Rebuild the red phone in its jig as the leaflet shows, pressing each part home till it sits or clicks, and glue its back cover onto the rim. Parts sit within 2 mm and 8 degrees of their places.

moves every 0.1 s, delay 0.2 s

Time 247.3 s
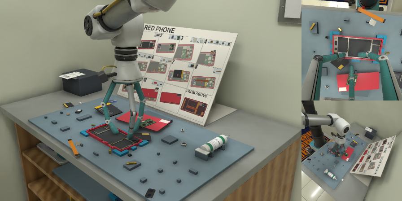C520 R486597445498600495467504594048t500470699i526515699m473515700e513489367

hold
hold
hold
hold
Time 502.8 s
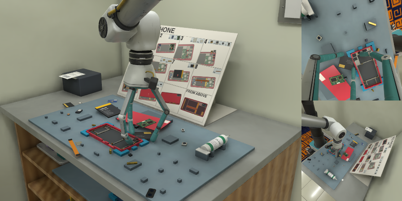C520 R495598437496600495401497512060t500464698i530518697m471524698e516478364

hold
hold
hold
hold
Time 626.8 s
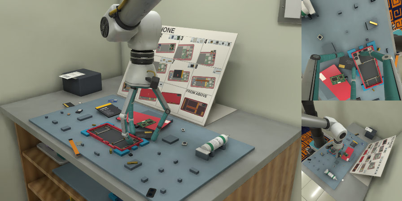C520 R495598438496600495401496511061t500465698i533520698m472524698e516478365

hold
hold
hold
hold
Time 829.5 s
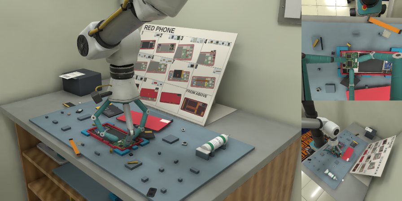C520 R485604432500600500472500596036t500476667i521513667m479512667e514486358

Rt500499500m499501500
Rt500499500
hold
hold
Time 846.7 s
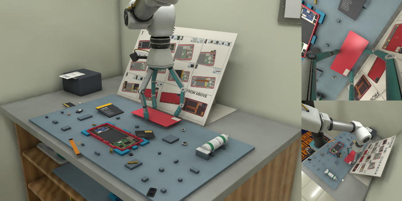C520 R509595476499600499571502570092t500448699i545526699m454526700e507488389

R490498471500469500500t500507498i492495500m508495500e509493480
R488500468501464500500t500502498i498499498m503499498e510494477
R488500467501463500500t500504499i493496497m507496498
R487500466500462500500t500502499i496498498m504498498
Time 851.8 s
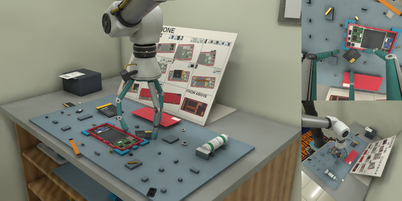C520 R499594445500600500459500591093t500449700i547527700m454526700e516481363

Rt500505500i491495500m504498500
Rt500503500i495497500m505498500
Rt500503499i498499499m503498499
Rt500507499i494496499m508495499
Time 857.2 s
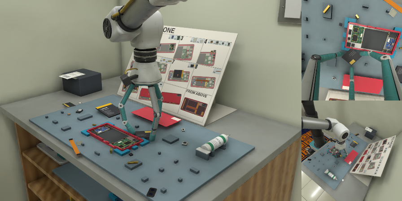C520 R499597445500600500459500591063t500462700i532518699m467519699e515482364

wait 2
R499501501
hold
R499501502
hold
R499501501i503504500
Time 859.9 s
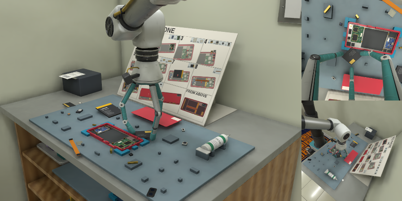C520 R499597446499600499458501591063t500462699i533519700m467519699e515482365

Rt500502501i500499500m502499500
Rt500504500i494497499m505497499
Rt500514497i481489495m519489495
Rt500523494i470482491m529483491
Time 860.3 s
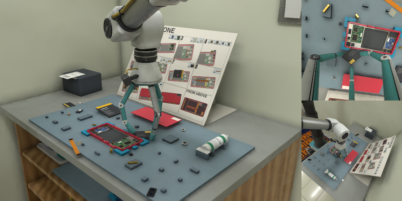C520 R499597446500600501458499591063t500462699i532519699m467519699e515483364

Rt500517496i476486493m517490495
R501500502t500507499i488494498m506497499
Rt500498501i501501501m496503501
Rt500495501i505503502m493504501
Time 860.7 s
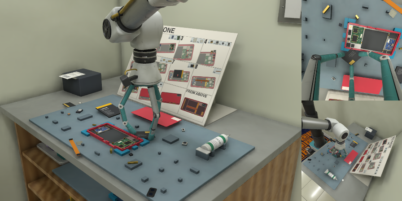C520 R499598445500600501458499591050t500467698i528515698m475514698e515483363

R501501502
Rt500499500i499501500
Rt500505499i492497499m505497499
Rt500514497i481491496m516491496
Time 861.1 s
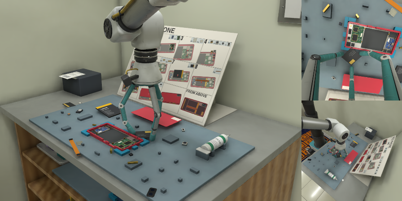C520 R500598446499600501458499591061t500462699i533517699m469518699e515483364

Rt500523495i469484491m527484492
Ri470484491m522488493
Rt500514497i480490495m513493496
R500501502499500500500t500506500i494498500m504497499
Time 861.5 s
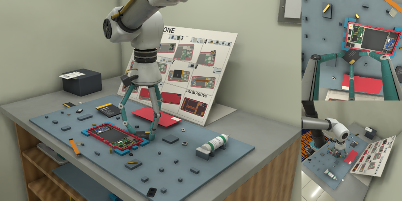C520 R499598445500600501458499591051t500466698i530516698m476513697e515483364

R500501502498500500500t500502500i497500501m501499500
R500500503497500501500t500501500i500501501m498501500
R500500503497500502500t500500501i501503501m496502501e499497513
R500500502497500502500t500499500i503503501m495502501
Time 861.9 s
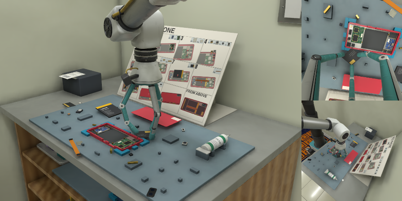C520 R499597445499600499458500591046t500466699i525513697m477514698e515483365

R500499502497500502500t500499500i503504501m495502501
R499499501497500502500t500499500m496502500
Rt500499500i503504501m497502500
R498500500t500499500
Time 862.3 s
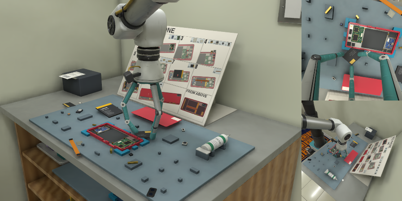C520 R500597446497600495458503591053t500464699i527514698m472516699e515481368

Rt500505500i497499500m504497500
Rt500501501i502502501m500500501
hold
Ri503502501
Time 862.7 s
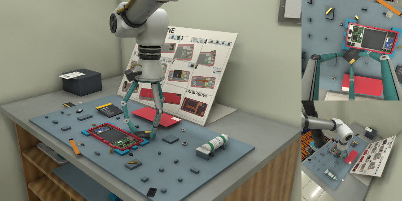C520 R500597446495600494458504591056t500464699i529516699m470517699e515481369

Ri503502501
Ri503503501
Rt500501499i504503501
hold
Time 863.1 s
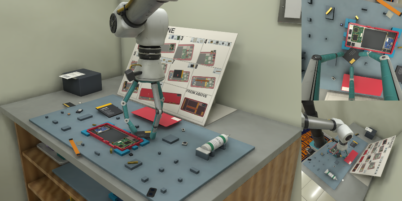C520 R500597446495600494458504591057t500464700i529517699m470517700e515481369

hold
Ri499499500
Ri498499499
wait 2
Ri499499500
R499501500
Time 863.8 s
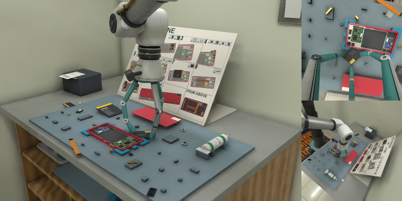C520 R500597446496600494458504591058t500464699i531518699m470517700e515481369

Rt500501501
hold
R499501500
Rm499501500
Ri498499500
Rt500502499
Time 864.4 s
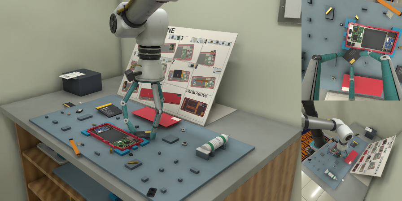C520 R500597446496600494458504591058t500464700i532518700m470517700e515481369

Rm498501500
R499500500
R498499500i498499500
R498497499
R498496499m500499500
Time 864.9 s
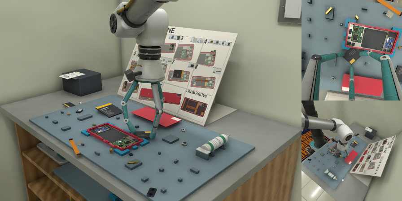C520 R500597446496600494458504591058t500465699i531518700m469518700e515481369

R498496499501499500500t500500501i496498500m504497500
R498498499501497500500t500508499i489494498m511494498
R498499498501494500500t500510498i488493497m512493497
R498499498501493500500t500505499i496498499m505497499
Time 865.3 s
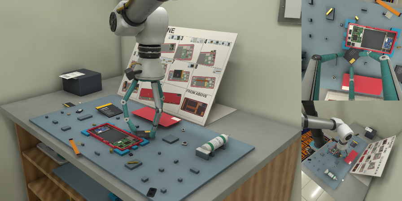C520 R500596446496600494458504591056t500466699i529517700m469517700e515481368

R498499498501492499500t500496501i507504502m494503502
R497499498502492499500
R497499498502491499500
R498499498502491500500m499501500
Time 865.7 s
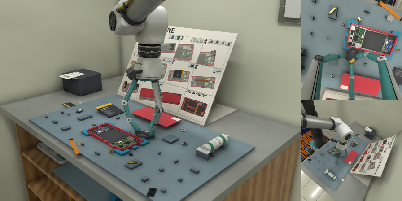C520 R500595446496600495452502588040t500472699i522513698m477513698e515480367

R498499498501491500500
R498499498501492500500
R498499498501492499500
R498499498501493499500
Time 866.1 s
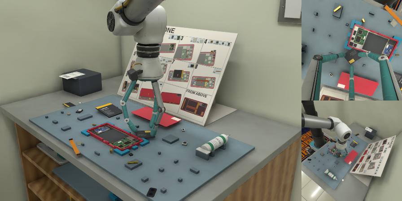C520 R499595445497600497443501582049t500469699i527516700m473515699e516480366

R498500498501495500500
R498500498501497500500
Rt500498500i502501500m498501500
hold
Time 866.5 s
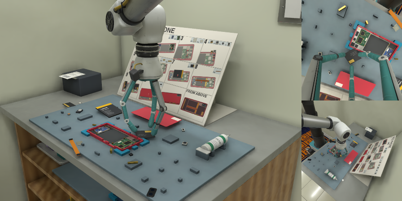C520 R499594445498600498436500577049t500469699i527516700m473515699e516480365

Rt500498500
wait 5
R499502500499500500500
R499503500
R499504500498500501500
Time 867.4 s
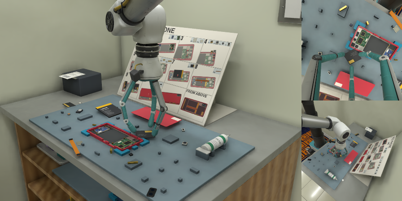C520 R499594445497600498436500576054t500467699i529517700m471516699e516480364

R499504500498500501500
R499504500498500501500
R499504500498500501500
hold
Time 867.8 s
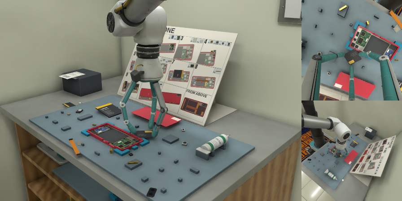C520 R499595445496600496436500576054t500467699i529517700m471516699e516480366

hold
hold
hold
Rt500502500i498499500m502499500
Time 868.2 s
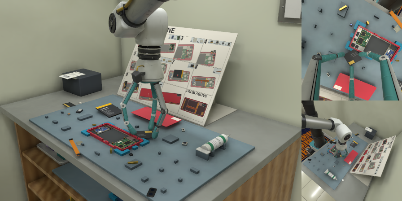C520 R499596445495600495436501577054t500467699i529517700m471516699e515480367

Rt500504500i495497499m505497499
Rt500502500i498499500m502499500
Rt500503499i495497499m504498499
Rt500507498i490494498m509495498
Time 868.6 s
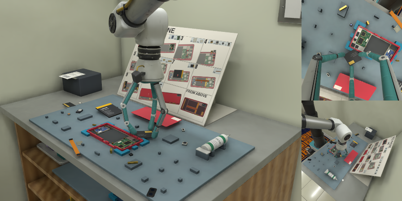C520 R499596445495600495436501576050t500468699i527516700m473515699e515480367

Rt500511497i486492496m514492496
Rt500510498
Rm505497499
hold
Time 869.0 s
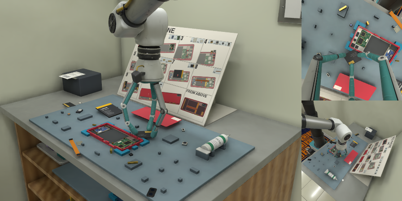C520 R499596444495600495436501576038t500471698i524515699m483510697e515480367

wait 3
Rt500507499i490492497m498501501
Rt500501500i496496499m492505502
Rt500495501i504500500m485509503
Rt500493501i506502500m485509502
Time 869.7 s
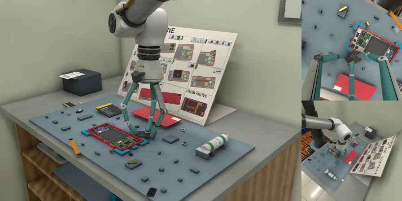C520 R499596444495600494436501577033t500473698i523515699m488507696e515480367

Rt500493501i507503500
Rt500495501i504502501m496502501
Rt500499501i501500501
Rt500501500
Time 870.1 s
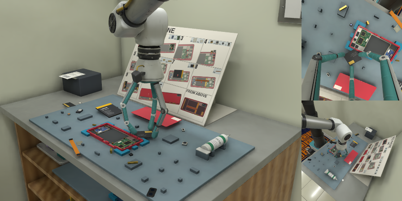C520 R499596445495600495436501577054t500466699i529517699m471517699e515480367

hold
hold
hold
hold
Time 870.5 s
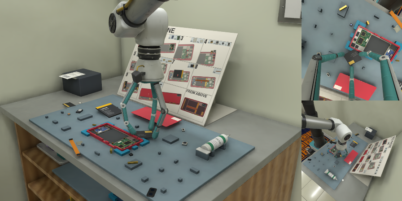C520 R499596445495600495436501576056t500466700i529517700m470517700e515480367

hold
hold
R499501501498500499500
R499501501496500499500
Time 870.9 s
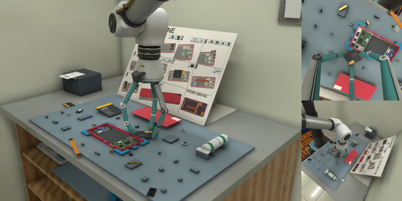C520 R499596445495600495436501576055t500466700i529517700m470517700e515480367

hold
hold
hold
R498501499
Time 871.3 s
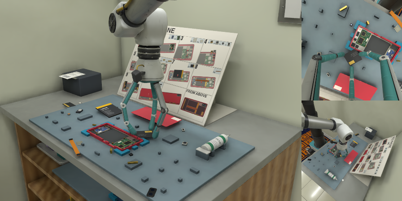C520 R500597445496600492436504576056t500466700i530517700m470517700e515481369

Rt500502499i497499499m502499499
R498501500t500506499i491495498m508495498
Rt500507499i490495498m509495498
Rt500507499i490495498m508495499
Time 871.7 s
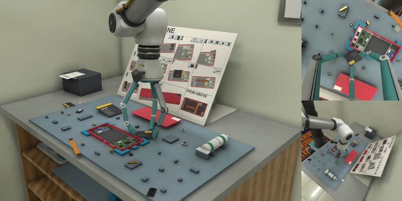C520 R499597445496600491436504576054t500467699i529516700m471517699e515481370

Rt500507499i490495498m508495499
Rt500508498i489494497m509495498
Rt500509498i487493497m510494497
Rt500510498m511494497
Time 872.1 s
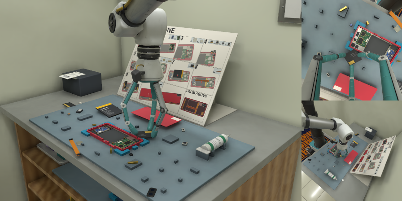C520 R499597445496600491436504576044t500470699i525514699m476514699e515481370

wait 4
R499501500t500515496i480488494m518489494
R499502500t500517495i477487492m520488493
Rt500519495i476486492m521487493
Ri475485492m523486492
hold
hold
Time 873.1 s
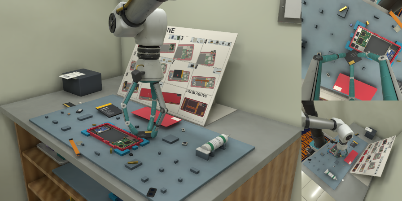C520 R499597445496600491436504577044t500471699i525514699m477514699e515481370

hold
R499501499501500498500
R498501499502500496500
R498500499504500495500
R498500498504499495500
hold
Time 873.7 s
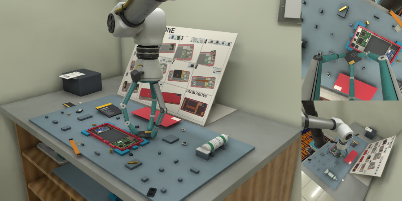C520 R499596445498600492436504577044t500471699i525514699m477514699e515481369

hold
R499502500501500498500
hold
hold
hold
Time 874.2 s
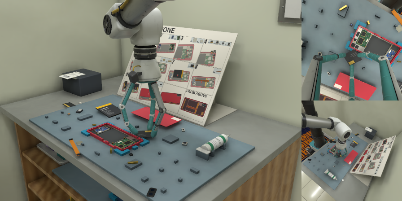C520 R499596445500600495436504576044t500471699i524514698m477514699e515481367

R500502501500500499500t500527492i466480487m532481486
R501502502500500500500t500529491i464479486m534480485
R502502502501500501500i464479485
R503501502503500502500
R503501501
Rt500484507i517511508m483512508
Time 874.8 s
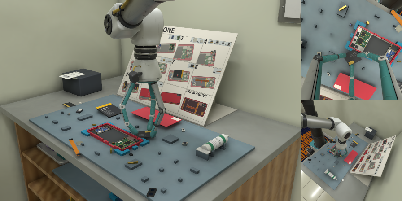C520 R499596445499600495436503576033t500478697i522512698m481511698e515481368

hold
hold
Rt500495501i506504502m495503502
R499500500i504503502
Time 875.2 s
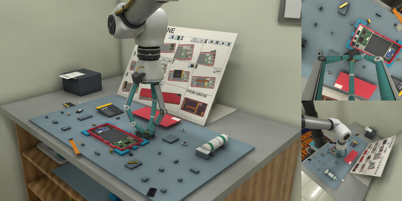C520 R500597445497600497436501576024t500480698i515508697m485509698e515481366

R498500499t500499500i504503502
Rt500501500i504503502
Rt500501500i504503501
R498502498
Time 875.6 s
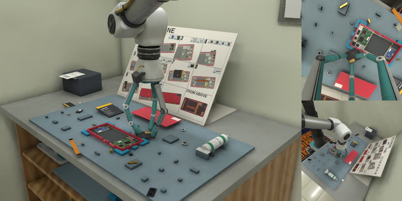C520 R500596445497600497435501576035t500475699i520511699m479512700e515481366

hold
R498502499
hold
hold
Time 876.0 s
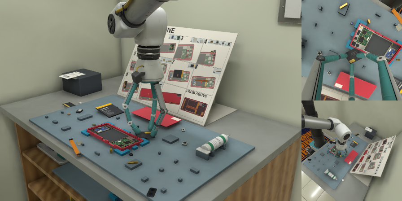C520 R500596445497600497436501576035t500476699i521513699m479512700e515481366

hold
Ri502501501
hold
hold
hold
Ri502500501
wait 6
R498500499
R498499499i502500502
